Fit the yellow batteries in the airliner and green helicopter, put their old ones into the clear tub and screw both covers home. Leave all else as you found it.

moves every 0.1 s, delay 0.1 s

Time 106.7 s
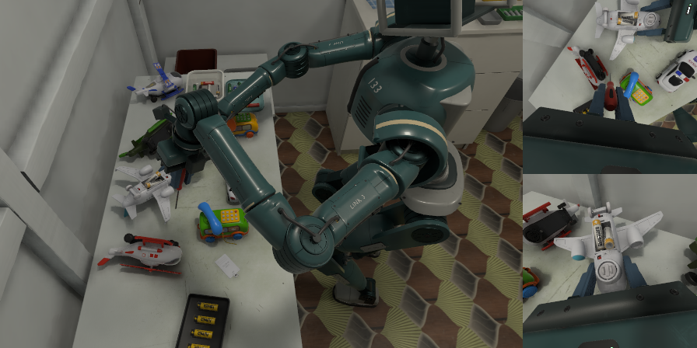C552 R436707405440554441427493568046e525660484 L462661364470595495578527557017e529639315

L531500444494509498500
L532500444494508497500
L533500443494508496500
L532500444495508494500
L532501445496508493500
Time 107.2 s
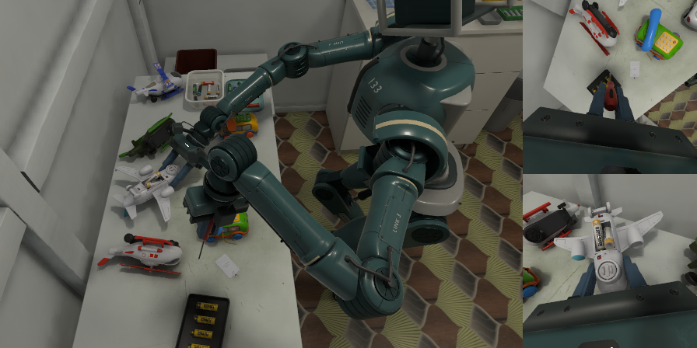C552 R436707405440554441427493568046e525660484 L480661333473596489587529540017e554642302

L533501444497508492500
L533502446499508490500
L530510452501507490500e526506496
L526521459502505490500
L520536470504503491500
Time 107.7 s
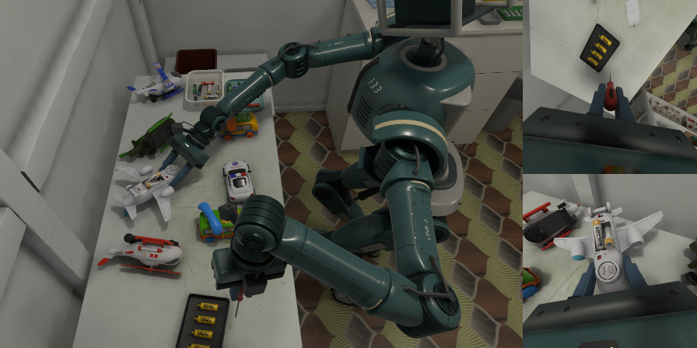C552 R436707405440554441427493568046e525660484 L496663307486599491595516527017e569644299

L513547481506502492500
Re501500500 L508548489505501494500e513502500
Re501500500 L505542494503500496500e508503500
L502529499
L500517503
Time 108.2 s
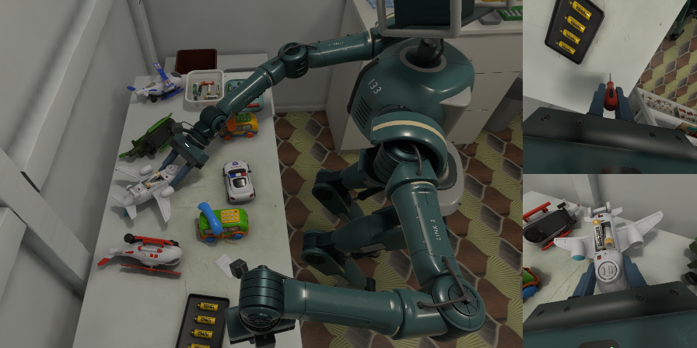C552 R436707405440554441427493568046e525660485 L504688297500600500597500524017e578645299

L498508508
L497505512500500500507
L495507517
L494508521
L494510524
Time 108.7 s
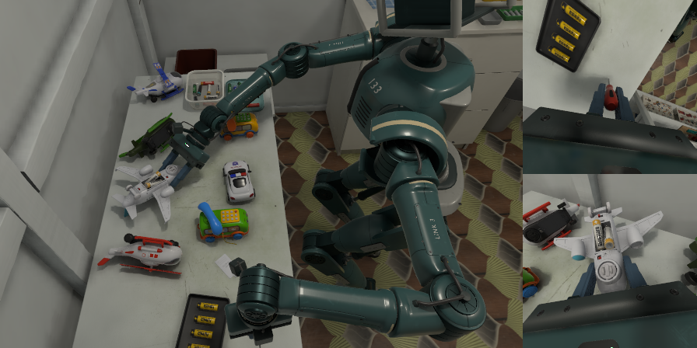C552 R436707405440554441427493568046e525660484 L502692303500600499597500524017e576645299

L494512526
L494514525
L494515524
L494518522
L495520521
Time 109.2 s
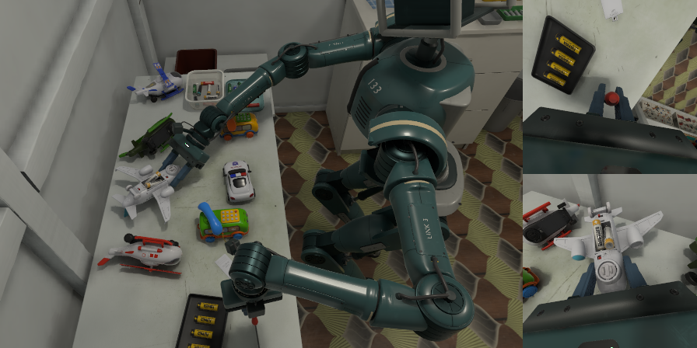C552 R436707405440554441427493568046e525660484 L499699317500600499597500524017e571644299

L496522518
L496523515
L497522512
L498520510501500501500
L499515507
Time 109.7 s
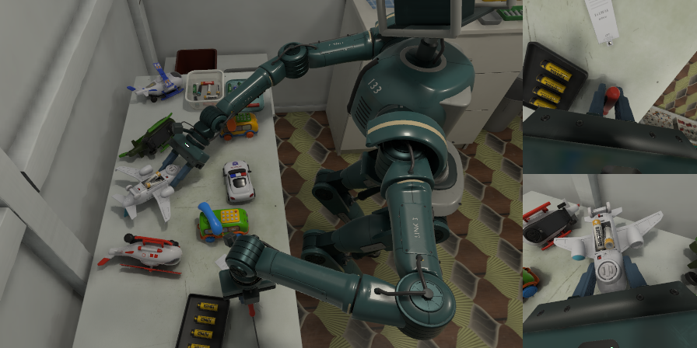C552 R436707405440554441427493568046e525660485 L497710325500600499597500524017e567644299

L499509504
L499504501
hold
hold
hold
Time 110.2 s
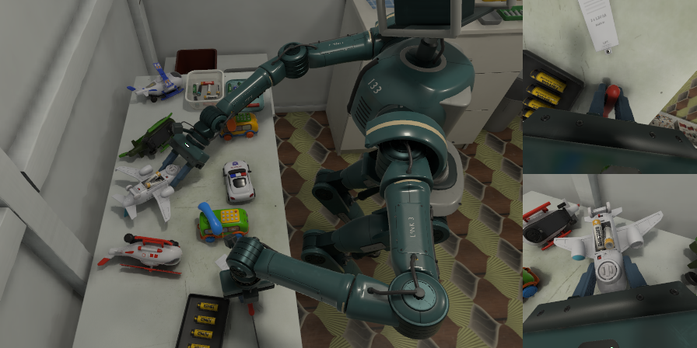C552 R436707405440554441427493568046e525660485 L496715327499600500597501524017e565645300

L500500500500500500514
L500500500500500500507
hold
hold
hold
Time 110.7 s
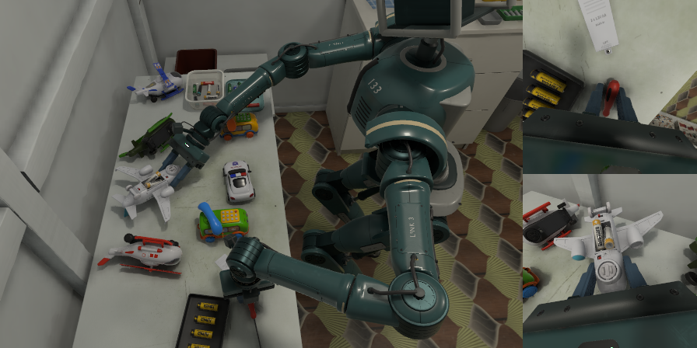C552 R436707405440554441427493568046e525660484 L496715327499600500597501524024e565645300

hold
L501491500
L501480501500500499500
L499465501
L497453503500499500500
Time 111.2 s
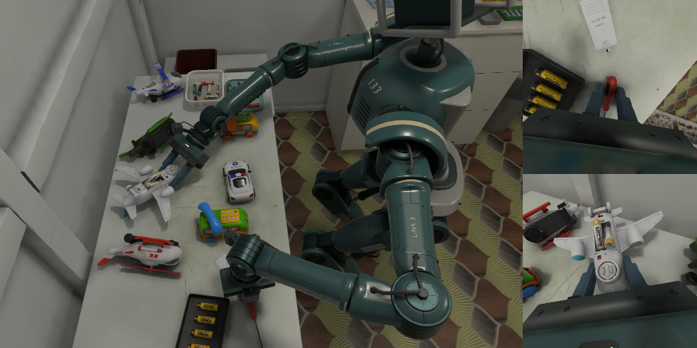C552 R436707405440554441427493568046e525660484 L496711327500600500597500524024e566644300

L493451511500496500500
L485456520500492500500
L474470532500481501500
L467484543500470502500e452497514
Re500499499 L462494549500462503500e449494519
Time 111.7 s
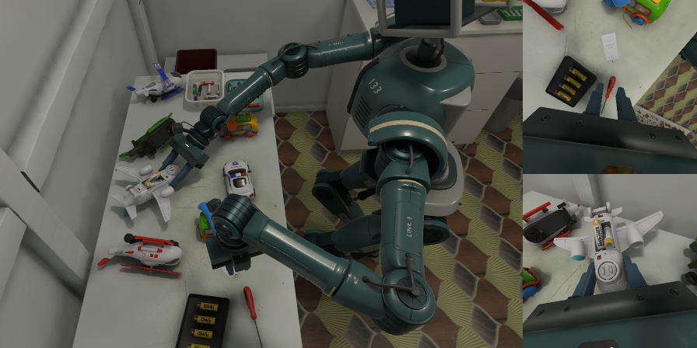C552 R436707405440554441427493568046e525660484 L487687338499600500589501545024e550644303

L461499551501457504500e450493524
L460500551502455504500
L460500550502455504500
L460500551503455505500
L460500551503454506500
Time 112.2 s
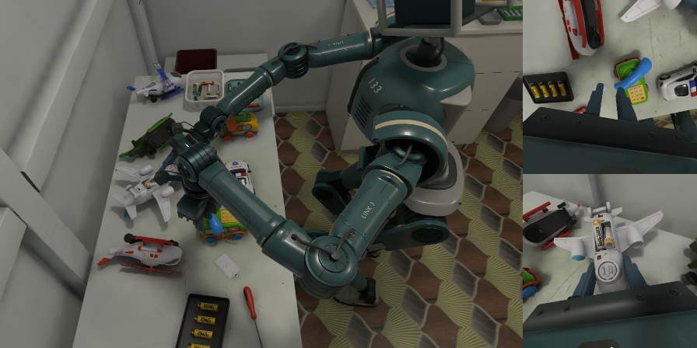C552 R436707405440554441427493568046e525660484 L465686366493600498527504596024e523641320

L460501550504454506500
L460501551505455506500
L460502551505457505500
L462505548505461505500
L468511541504471505500
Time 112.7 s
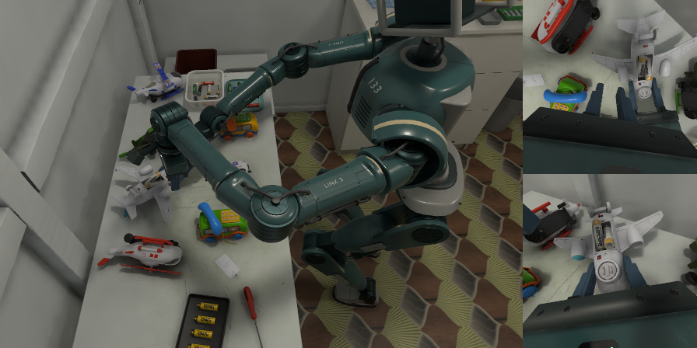C552 R436707405440554441427493568046e525660484 L443686394486599496446496584024e504641348

L475517531502481503500
L484517518501491502500
L493514508
L498508501
L500503500500500500500
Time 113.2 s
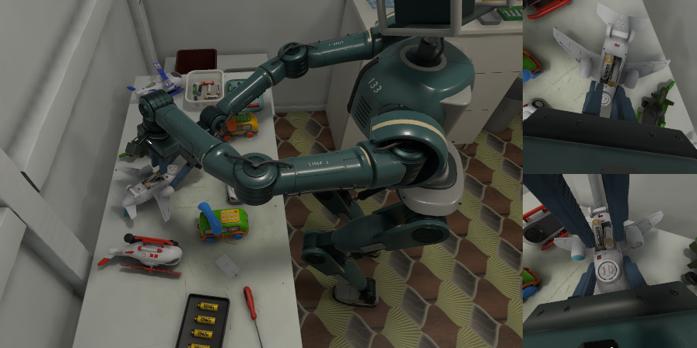C552 R436707405440554441427493568046e525660484 L433693406483598494427491568024e500644360

hold
hold
L499502499
L499504499
L499506500
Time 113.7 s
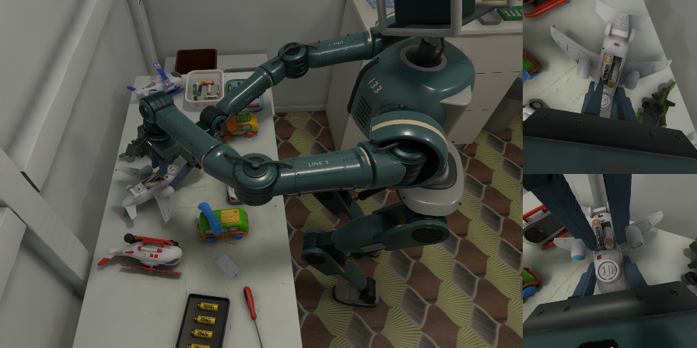C552 R436707405440554441427493568046e525660484 L433694406483598494427491568024e500644360

L498508500
L498508499
L499506499
L499503499
hold
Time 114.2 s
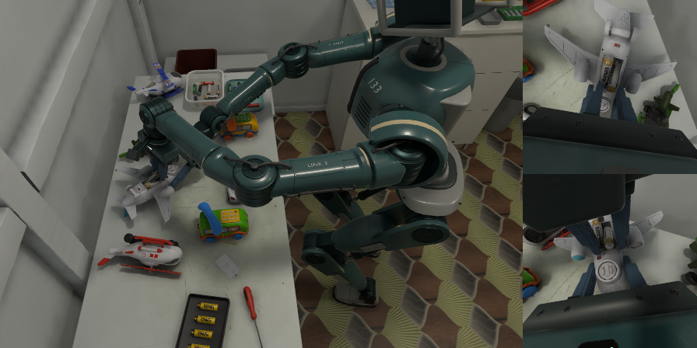C552 R436707405440554441427493568046e525660484 L432698405483598494427492568024e500645361

L500501500
L500500500500500500496
L500500500
L500500500500500500496
L501500501500500500496
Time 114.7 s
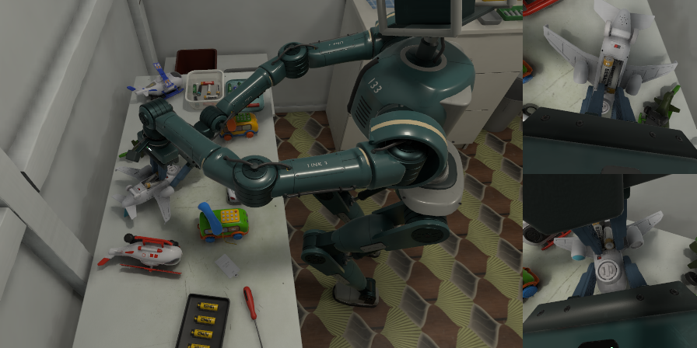C552 R436707405440554441427493568046e525660484 L432698405483598494427492568020e500646361

hold
L500500500500500500496
hold
L500500499500500500496
hold
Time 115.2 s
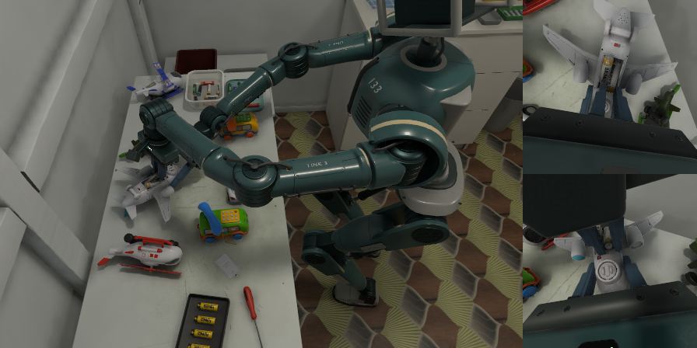C552 R436707405440554441427493568046e525660484 L432698405483598494427491568014e500646361

L500500500500500500496
hold
hold
L500496500
L501491500
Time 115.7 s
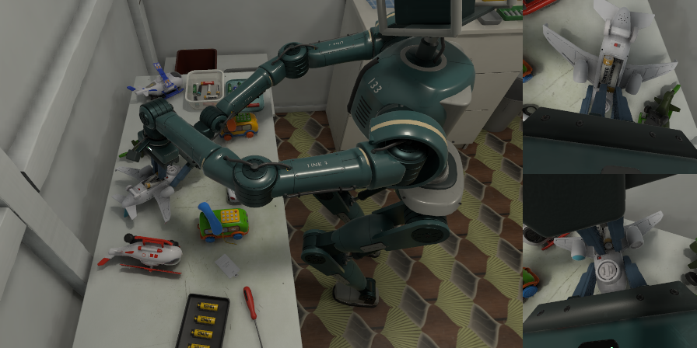C552 R436707405440554441427493568046e525660484 L432698405483598495427492568013e500645361

L503483500
L506478497499500501500
L510478487499502501500e505487481
L515480475499505501500
L521487462498510502500
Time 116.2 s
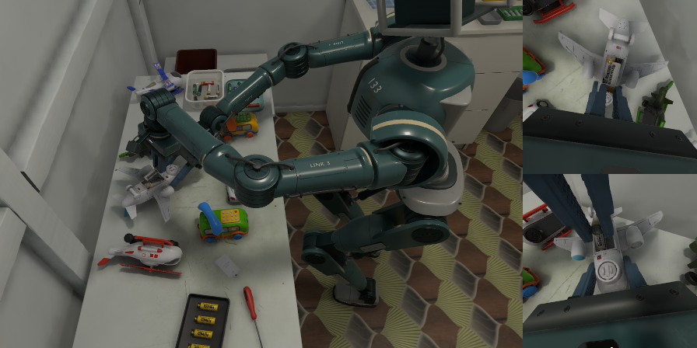C552 R436707405440554441427493568046e525660484 L436688401482598494429491570013e502640352

L526494453498515503500
L528498448497518503500
L528499447496519504500
L528500447495519504500
L528500447495519504500
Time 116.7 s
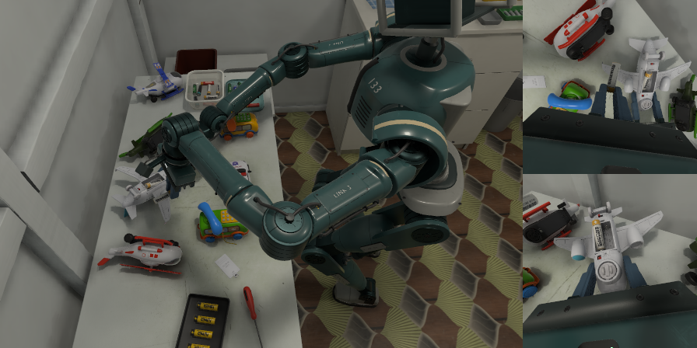C552 R436707405440554441427493568046e525660484 L451685374473596495455492589013e521641321

L527500447495519504500
L527502448495519504500
L525509453495516504500
L521519460496513503500
L516534470497508502500
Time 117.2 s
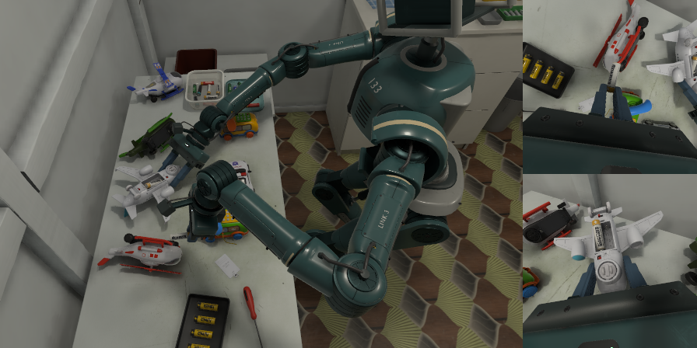C552 R436707405440554441427493568046e525660484 L466688347464593497487498599013e549644304

L511545479498503501500
L507546487
L505540492
L503528496
L501516498
